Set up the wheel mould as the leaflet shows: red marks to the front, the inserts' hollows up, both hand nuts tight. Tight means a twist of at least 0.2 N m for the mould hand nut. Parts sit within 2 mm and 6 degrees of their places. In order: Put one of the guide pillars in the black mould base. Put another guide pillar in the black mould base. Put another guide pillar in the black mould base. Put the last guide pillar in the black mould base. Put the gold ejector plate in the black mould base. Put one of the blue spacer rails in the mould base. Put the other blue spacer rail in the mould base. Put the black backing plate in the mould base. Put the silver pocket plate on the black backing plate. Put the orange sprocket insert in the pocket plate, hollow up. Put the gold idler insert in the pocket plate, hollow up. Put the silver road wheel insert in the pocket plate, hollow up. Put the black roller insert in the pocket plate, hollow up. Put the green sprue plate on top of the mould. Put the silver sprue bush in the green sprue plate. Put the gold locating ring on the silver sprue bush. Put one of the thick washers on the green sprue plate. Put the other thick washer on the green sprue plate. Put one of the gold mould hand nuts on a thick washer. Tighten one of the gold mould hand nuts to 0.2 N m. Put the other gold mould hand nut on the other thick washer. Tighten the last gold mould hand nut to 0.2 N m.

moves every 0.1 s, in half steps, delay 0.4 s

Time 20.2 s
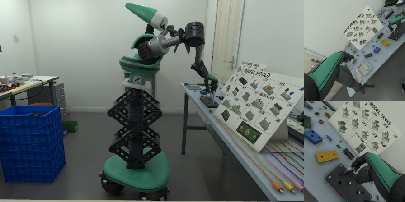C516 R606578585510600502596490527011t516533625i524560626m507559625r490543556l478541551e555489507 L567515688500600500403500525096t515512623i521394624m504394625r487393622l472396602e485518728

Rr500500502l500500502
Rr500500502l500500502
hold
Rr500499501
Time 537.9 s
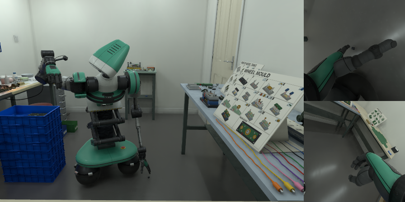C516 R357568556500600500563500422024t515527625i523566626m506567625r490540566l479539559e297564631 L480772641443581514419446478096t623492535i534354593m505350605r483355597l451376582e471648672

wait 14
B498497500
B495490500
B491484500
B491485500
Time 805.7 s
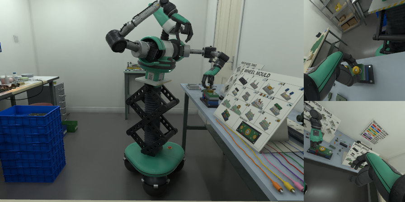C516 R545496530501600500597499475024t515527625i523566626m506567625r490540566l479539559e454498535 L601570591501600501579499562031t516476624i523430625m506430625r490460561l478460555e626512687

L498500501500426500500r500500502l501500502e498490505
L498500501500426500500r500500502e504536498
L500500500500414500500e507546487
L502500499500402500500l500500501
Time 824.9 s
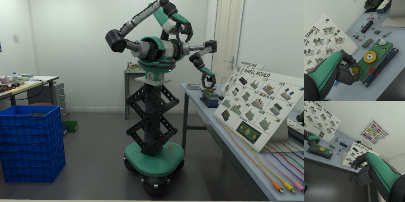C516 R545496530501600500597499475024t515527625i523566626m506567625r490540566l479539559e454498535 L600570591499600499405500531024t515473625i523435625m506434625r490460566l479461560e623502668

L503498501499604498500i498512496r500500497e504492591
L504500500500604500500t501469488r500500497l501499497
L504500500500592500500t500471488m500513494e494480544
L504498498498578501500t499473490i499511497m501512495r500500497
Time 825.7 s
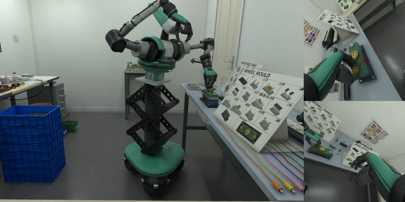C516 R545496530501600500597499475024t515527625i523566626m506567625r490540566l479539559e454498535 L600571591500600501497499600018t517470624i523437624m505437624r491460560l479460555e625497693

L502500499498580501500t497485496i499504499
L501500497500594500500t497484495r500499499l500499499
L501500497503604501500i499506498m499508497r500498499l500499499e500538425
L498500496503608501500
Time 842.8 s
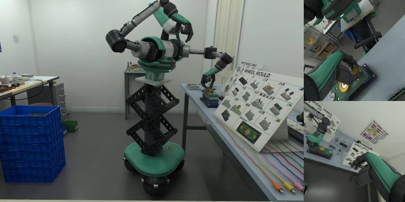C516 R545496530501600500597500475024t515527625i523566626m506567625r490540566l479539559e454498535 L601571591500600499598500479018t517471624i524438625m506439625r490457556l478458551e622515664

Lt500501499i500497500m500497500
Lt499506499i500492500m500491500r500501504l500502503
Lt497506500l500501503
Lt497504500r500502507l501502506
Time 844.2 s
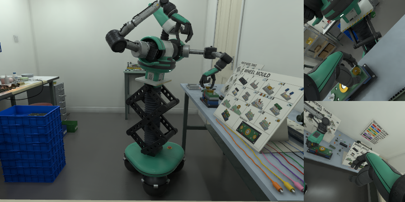C516 R545496530501600500597499475024t515527625i523566626m506567625r490540566l479539559e454498535 L600571591501600500598499478037t515479624i524428625m506428625r490459565l478460558e622515664

L504498503499388503500t501485496i499508498m500507498r500500498l500499498
L501498502498384501500t502477494i499511498m499510497r500500497l500500497e506470590
L498498501496392502500t500505501i500497501m500498501r500500501l500500501
L497498499496404502500t501508502m500495502l500500502
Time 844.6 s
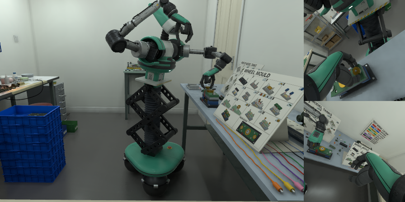C516 R545496530501600500597499475024t515527625i523566626m506567625r490540566l479539559e454498535 L600571591501600500598499518031t515476624i523430625m506430625r490460566l479461559e625514677

L496498497496432502500t503510502i500495501m501494502l500500502e496460525
L497498499498470501500t501505501m500497501
Lt500501500i500500501m500500501
Lt500499500i500501500m500501500
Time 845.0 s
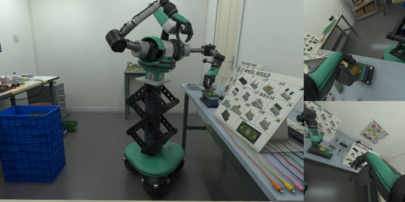C516 R545496530501600500597499475024t515527625i523566626m506567625r490540566l479539559e454498535 L601571592500600501554499584024t514471623i524432625m506433624r490460565l479461558e626507692

L500500500499500498500
L500498500t500499500
L500498500500500500500
hold
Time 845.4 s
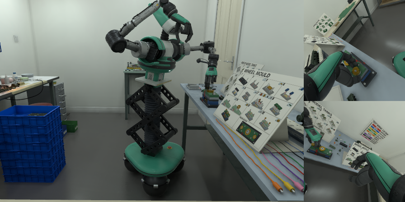C516 R545496530501600500597499475024t515527625i523566626m506567625r490540566l479539559e454498535 L600571591499600500535500594034t515478624i524429626m506429626r490460566l478461559e626504694

hold
hold
L500500500
L501502502
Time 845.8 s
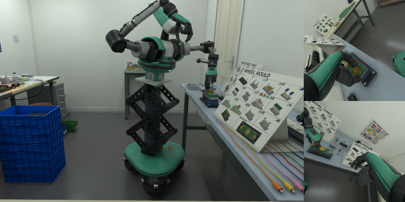C516 R545496530501600500597499475024t515527625i523566626m506567625r490540566l479539559e454498535 L600571591500600500535500594032t515477624i523430625m506430625r490460566l478461559e626504694

hold
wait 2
Lt500495500i500505500m500505500
hold
Li500505500m500505500
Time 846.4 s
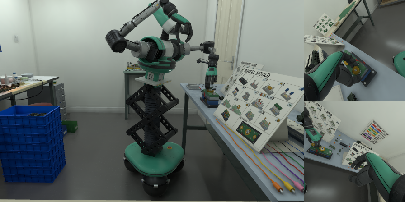C516 R545496530501600500597499475024t515527625i523566626m506567625r490540566l479539559e454498535 L600571591500600500535500594032t515477624i523430625m506430625r490460566l478461559e626504694

Lt500496500i500505500m500505500
Lt499500500i500501500m500505500
Lt500493498i500504498m500503498
L500500500t502479493i499510496m499509495r500500497l501500498
Lt502473491i498513496m499511495
Lt502475491r500500497l501500497
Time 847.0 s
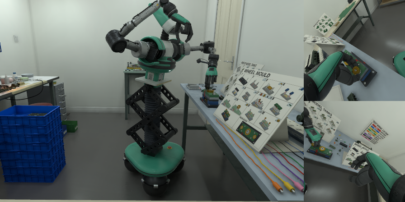C516 R545496530501600500597499475024t515527625i523566626m506567625r490540566l479539559e454498535 L600571591500600500535500594023t515473625i524435626m506436626r490460566l478461559e626504694

Lt502475491i498513496m500511496r500500497
Lt502473490i498514495m500512495l501500498
Lt502470488i497516495m500513494r500500497l500500498
Lt503467486i497517494m499515493r500500497l500500498
L500498500498506501500t503466485l500500498
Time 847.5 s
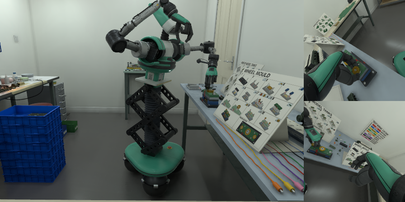C516 R545496530501600500597499475024t515527625i523566626m506567625r490540566l479539559e454498535 L600571591500600500535500594019t516471624i524436625m506437625r490460563l479461557e626504694

L500498500498518501500i498518493r500499497l500499498
L500498500499532498500i497518493l500499498
L499498498501542497500
L499498498500544500500
L497498499501540502500t500467485r500499499l500499499e502516478
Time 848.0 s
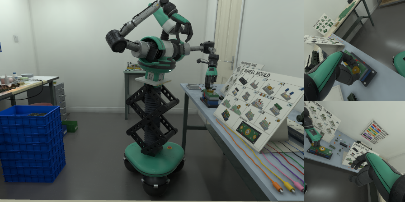C516 R545496530501600500597499475024t515527625i523566626m506567625r490540566l479539559e454498535 L601571591499600499538501593018t517470624i524436625m505438625r490460559l479460554e626505694

L496498502500528500500
L496498502500514500500t498467485i497520492m501511494r500499499
hold
Lt497468485r499498499
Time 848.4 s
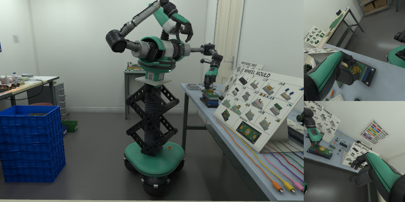C516 R545496530501600500597500475024t515527625i523566626m506567625r490540566l479539559e454498535 L601571591500600499563501578017t519470624i524435625m504440624r490459557l478459552e626510690

hold
hold
Lt496468486i498519493
hold
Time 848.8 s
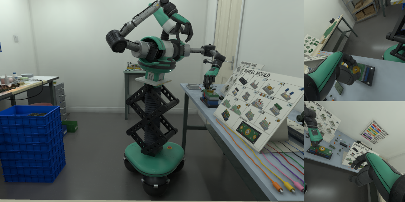C516 R545496530501600500597500475024t515527625i523566626m506567625r490540566l479539559e454498535 L601571591499600499570501571017t519469624i523436625m504439624r490457556l478458551e626511689

hold
L497498499500512500500
L497498499502526499500
L498498501502532499500t495468485
L498498501500532500500
L498498501500522500500
hold
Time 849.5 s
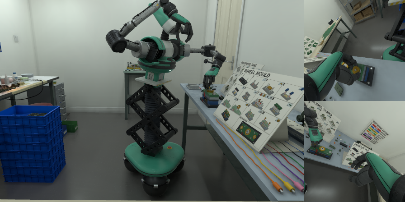C516 R545496530501600500597500475024t515527625i523566626m506567625r490540566l479539559e454498535 L601571591500600499576501565017t518469624i524436625m504439624r489457556l478458551e626512687

hold
Lt494468486
hold
hold
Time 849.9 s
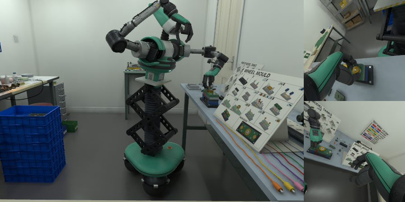C516 R545496530501600500597500475024t515527625i523566626m506567625r490540566l479539559e454498535 L601571591499600500585501553017t518469624i524436625m504439624r489457556l478458551e626514684

hold
Lt496483494i498510497m501507497
Lt501500500i500500501m500501500
Lt501501500i500499500m500499500
Lt500501500i500499500m500498500
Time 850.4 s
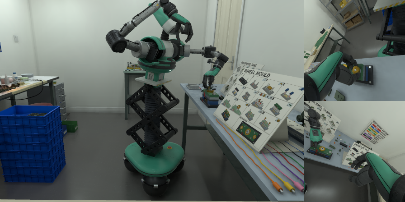C516 R545496530501600500597500475024t515527625i523566626m506567625r490540566l479539559e454498535 L601571591499600500585501553017t517470624i524436625m504439624r489457556l478458551e626513684

L498500501t499501499i500498499m500498499
Lt499502500i500497500m500497500
Lt498507500i500493500m500491501r500502504l501502502
Lt498507500i500495500m501492501r500501503l501503503
Lt498504500m502495501r500502507l501502505
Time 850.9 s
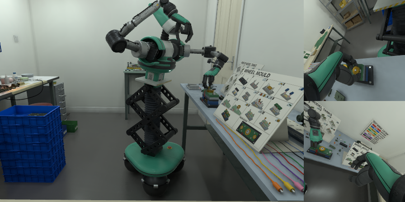C516 R545496530501600500597499475024t515527625i523566626m506567625r490540566l479539559e454498535 L601571591500600500585501552022t518473624i524434626m504437624r489457556l478458551e626513684

Li500499500r500500504
Lr500500504
Lr500500502l500500502
Lm500499500r500500502
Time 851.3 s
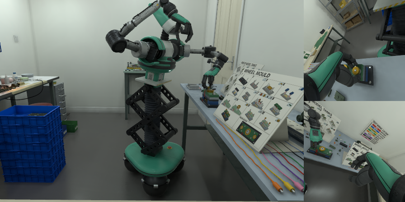C516 R545496530501600500597499475024t515527625i523566626m506567625r490540566l479539559e454498535 L600571591500600500585501552036t516479624i524428625m505429625r490458559l479461553e626514684

Lr500500502l500500502
hold
L500488500r500501501l501500502
L500470500e500480500
L502454508500496500500r500501501
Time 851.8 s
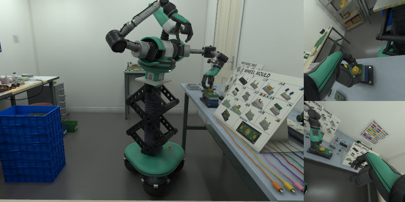C516 R545496530501600500597499475024t515527625i523566626m506567625r490540566l479539559e454498535 L601571591500600500585501552036t515479624i524428625m506428626r490459564l478461558e626514684

L505444522499488498500
L509446538500478500500
L515456553500470500500
L521464564500464500500e487476589
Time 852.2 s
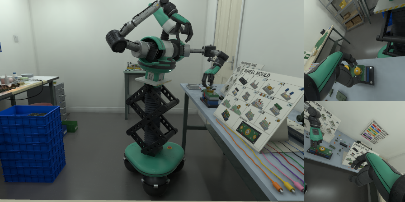C516 R545496530501600500597499475024t515527625i523566626m506567625r490540566l479539559e454498535 L601565592500600500585500553036t515479624i524428625m506427626r490459566l479461560e626510685

L520466566500462500500e480478593
L518466567501462502500e475486591
L520466566501462502500e469492590
L520466566500462500500e464494584
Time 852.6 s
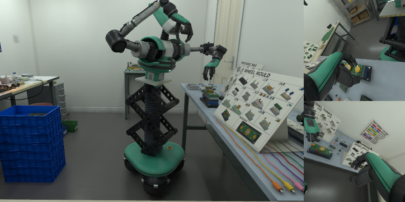C516 R545496530501600500597499475024t515527625i523566626m506567625r490540566l479539559e454498535 L604556602501600499572500570036t515479624i524428625m506427626r490460566l479461560e625505700

Re497494504 L519466565500462500500e459494579
L519468565501462502500
L520466566501462502500
L520466566502464499500
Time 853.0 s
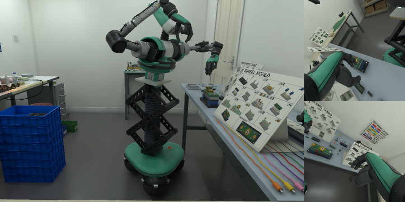C516 R545496530501600500597499475024t515527625i523566626m506567625r490540566l479539559e454499535 L609548617501600499549501587036t515479624i524428625m506427626r490460566l479461560e618503720

L520466566502464499500
L519466565500462500500
L518466566501462502500
L518466567501462502500
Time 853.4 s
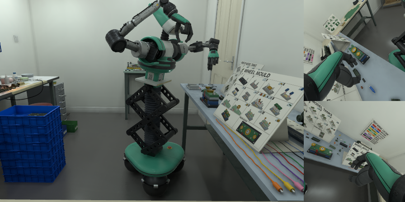C516 R545496530501600500597499475024t515527625i523566626m506567625r490540566l479539559e454498536 L613541631501600499522501598036t515479624i524428625m506427626r490460566l479461560e608504736

L520466566500464500500
L520468566502464499500
L519468565503462501500
L519466565501462502500
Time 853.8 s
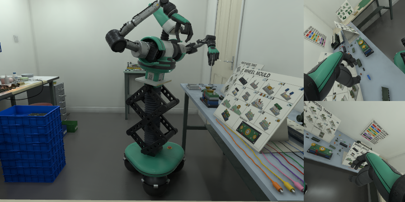C516 R545496530501600500597499475024t515527625i523566626m506567625r490540566l479539559e453498536 L617534645501600499493501600036t515479624i524428625m506427626r490460566l479461560e596508747

L517466566501462502500
L518466567500464500500
L520466566500464500500e473516510
L517468561503464501500e482516505
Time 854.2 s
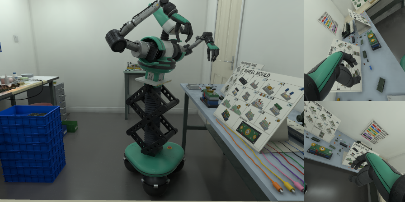C516 R545496530501600500597499475024t515527625i523566626m506567625r490540566l479539559e454498536 L622527659501600499465501594036t515479624i524428625m506427626r490460566l479461560e586512753

L516470555503466501500e489512501
L516476546501474502500
L509482534500482500500
L505490522502488499500
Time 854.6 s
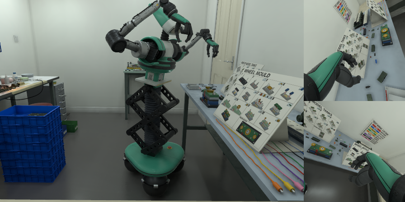C516 R545496530501600500597499475024t515527625i523566626m506567625r490540566l479539559e454498535 L626520673501600499441501581036t515479624i524428625m506427626r490460566l479461560e580516756

hold
hold
L499500498500500500500
L500498500
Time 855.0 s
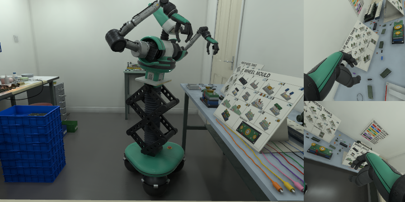C516 R545496530501600500597499475024t515527625i523566626m506567625r490540566l479539559e453498536 L629516681501600500429501571036t515479624i524428625m506427626r490460566l479461560e578517757

L500498500 B500502504
B498506516
B495512533
B492518548
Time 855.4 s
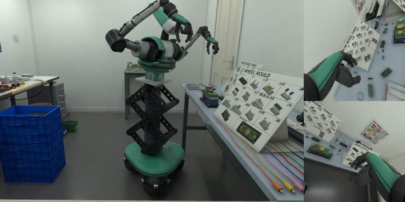C516 R545496530501600500597499475024t515527625i523566626m506567625r490540566l479539559e453498536 L629516681501600500429501570036t515479624i524428625m506427626r490460566l479461560e578517757

B491523559
B490525565
B489524565
B490522560
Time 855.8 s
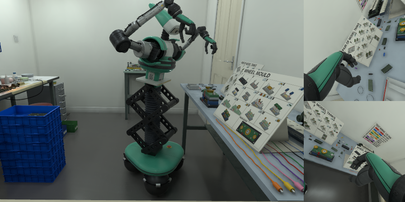C516 R556496538501600501599499484024t515527625i523566626m506567625r490540566l479539559e464498536 L626516695501600500423500563036t515479624i524428625m506427626r490460566l479461560e568517767

B492518550
B495513536
B497507519
B499505512
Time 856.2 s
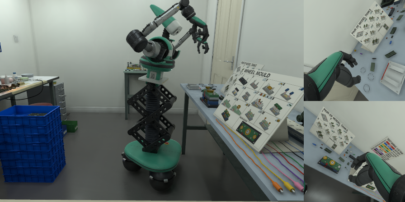C516 R577496560500600500600500503024t515527625i523566626m506567625r490540566l479539559e487498540 L616516728501600500412501548036t515479624i524428625m506427626r490460566l479461560e545517786

B500508520
B500514535
B499520549
B499524560
